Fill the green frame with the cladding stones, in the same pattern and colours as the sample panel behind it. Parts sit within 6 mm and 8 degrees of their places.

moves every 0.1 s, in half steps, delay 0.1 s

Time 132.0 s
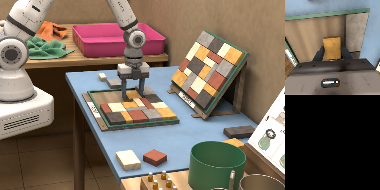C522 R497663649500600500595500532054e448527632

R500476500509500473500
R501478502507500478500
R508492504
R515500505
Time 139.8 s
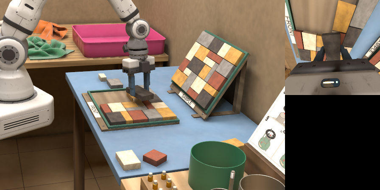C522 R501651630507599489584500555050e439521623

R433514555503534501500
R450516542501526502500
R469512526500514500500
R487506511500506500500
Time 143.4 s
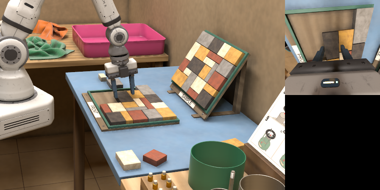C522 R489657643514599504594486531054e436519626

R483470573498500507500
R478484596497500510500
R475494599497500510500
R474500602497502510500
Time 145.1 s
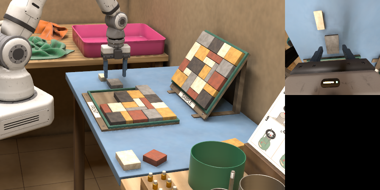C522 R478656687500600500595500531066e434525648

R499536498
R500536500
R500526500
R500516500
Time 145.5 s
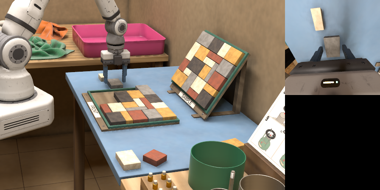C522 R478663686500600499595500531066e438528651

hold
hold
R500498500500500500476
hold
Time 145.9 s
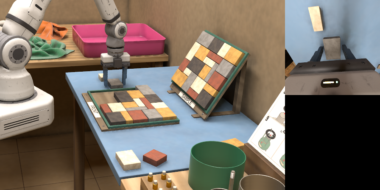C522 R478665686500600500595500531066e439529652

hold
hold
hold
hold
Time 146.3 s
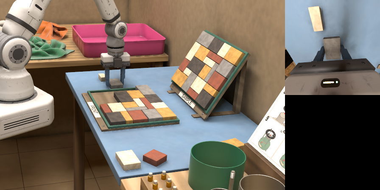C522 R478665686500600499595501531050e439529652

R500496500
R500478500
R499456496500498500500
R498442484500486500500
R497444469500474500500
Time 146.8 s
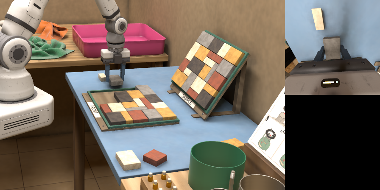C522 R478657685500600499594500535050e435525648

R497458458500466500500
R496474456500462500500
R496486456498462501500
R496490456498462501500
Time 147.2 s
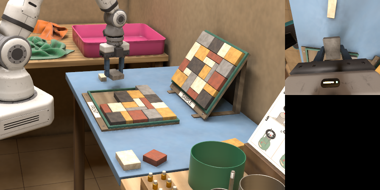C522 R477651677500600500581500558050e431520641

R496494455500462500500
R496496455500462500500
R496498456500462500500
R498498456500462500500
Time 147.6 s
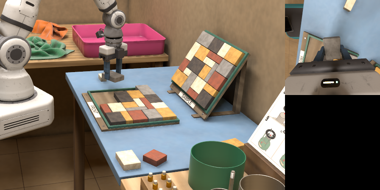C522 R477650668500600500565500576050e429519637

R496498455500462500500
R496498455500462500500
R496498456499462498500
R496500455497462499500
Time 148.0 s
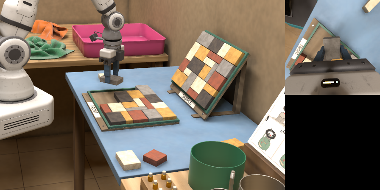C522 R476650658500600500538500592050e427517631

R496500455498462501500
R496500455500462500500
R496500456500462500500
R496502456500462500500
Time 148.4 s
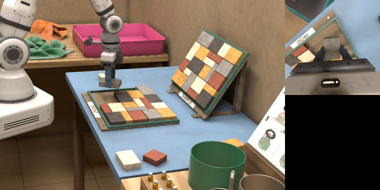C522 R475651650500600500515500599050e427516628

R496504456498462501500
R498506454498462501500
R496508455499462498500
R497512458499464498500
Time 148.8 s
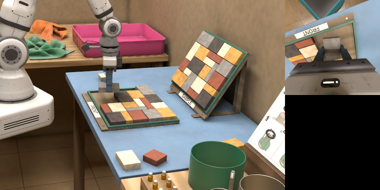C522 R475652640499600500487500599050e426515625

R496512467500472500500
R498510477500482500500
R500504489500490500500
R499500496
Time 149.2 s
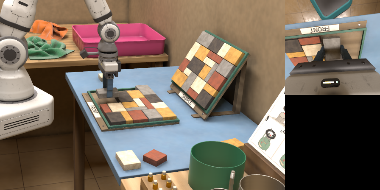C522 R474654634500600501469499595050e428516622

hold
hold
R500510500
R500524500498500501500
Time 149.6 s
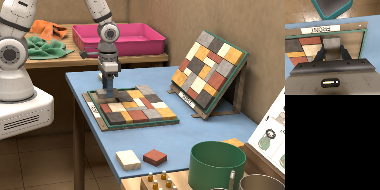C522 R474655634500600500468499595050e429516622

R500532500
R500530500
R499522498
R499514498
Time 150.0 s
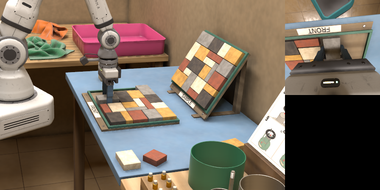C522 R474661634499600500468500595050e434518624

R500506500
R500504500500500500510
R500502500500500500504
R500500500
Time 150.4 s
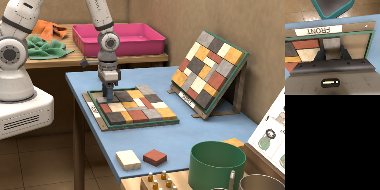C522 R474663634499600500468500595053e436519624

hold
R500498500497500499500
R498486501485500495500
R501476502473500491500
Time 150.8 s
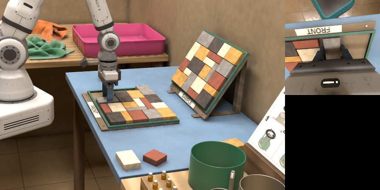C522 R474662634500600498468502595054e436519625

R502480499480500493500
R504492492492500496500
R505500485
R505500485
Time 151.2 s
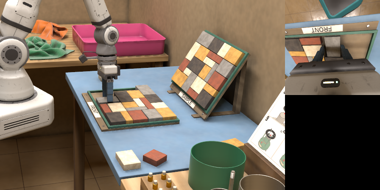C522 R475659633504599486468514594055e432518627

R504500488
R503500490
hold
R501500497
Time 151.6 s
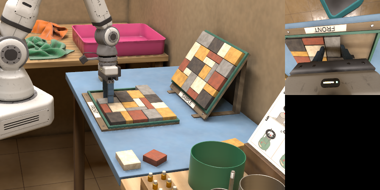C522 R475659631504599487469514594055e433518626

hold
hold
R500480500
R498462507500500500511
R494458541
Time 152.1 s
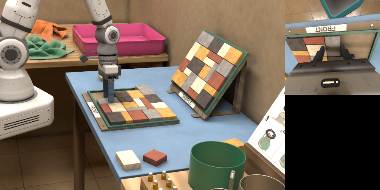C522 R476657631504599487469514594054e432517625

R489470579503500501500
R486484606505500502500
R482494611508500504500
R483500613508500504500
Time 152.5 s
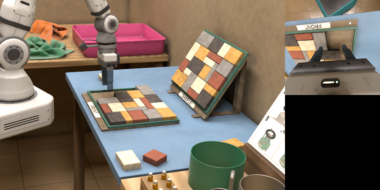C522 R472651650503599489469511594066e425516631

R484502615507500502500
R482500616507500502500
R482500616508500504500
R484502615508500504500
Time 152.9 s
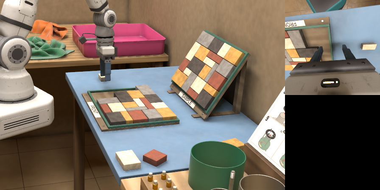C522 R469651671502600493468508595066e425517638

R484504617508500504500
R483510613507500502500
R484518606507500502500
R489522583507500502500
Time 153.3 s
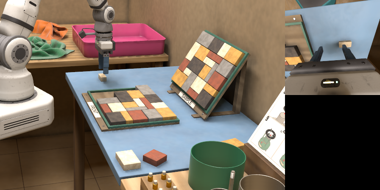C522 R465653694501600497468504595066e426522649

R493520556
R497512527
R499504509
hold
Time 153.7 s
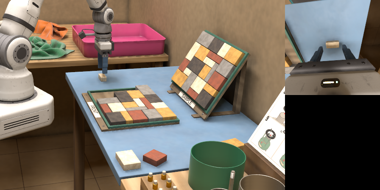C522 R464656704500600499468501595066e428526657

hold
R500516500503500501500
R500530500
R500538500
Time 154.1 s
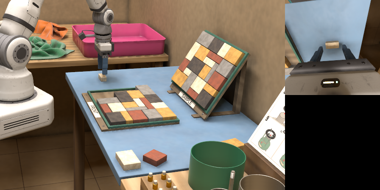C522 R464659704500600500468500595066e429527659

R500534500
R500526500
R500516500
hold
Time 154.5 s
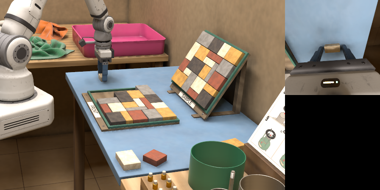C522 R464664704500600500468500595066e431529661

hold
hold
R500500500500500500476
hold
hold
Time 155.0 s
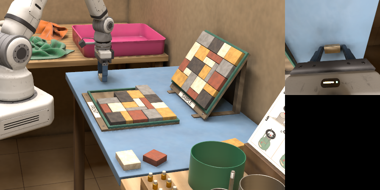C522 R464665704500600500468500595065e432530662

hold
hold
hold
R500486500
R500466500
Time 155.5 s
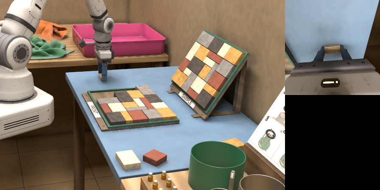C522 R464665704500600500468500595050e431530661

R503446484
R509434456
R516442428
R519464408
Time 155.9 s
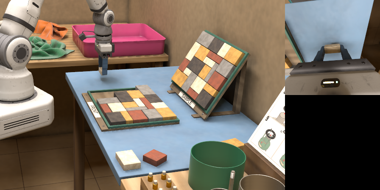C522 R465655701500600500468500595050e428524654

R521486396
R523496391
R522500389
R522502389
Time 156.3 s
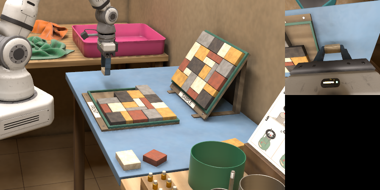C522 R469650680499600501468499595050e426519641

R523506391
R524510393
R519516408
R513518433
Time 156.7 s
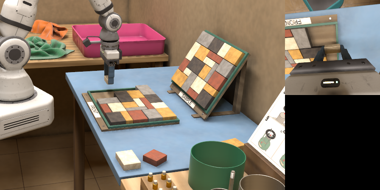C522 R475652655499600501468499595050e428517630

R507514463
R503508486
hold
R500500500
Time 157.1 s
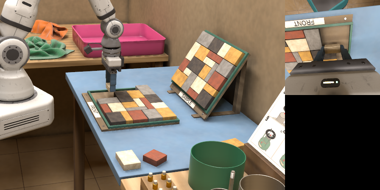C522 R476654648499600501468499595050e430517628

hold
R500506500
R500520500
R499530498
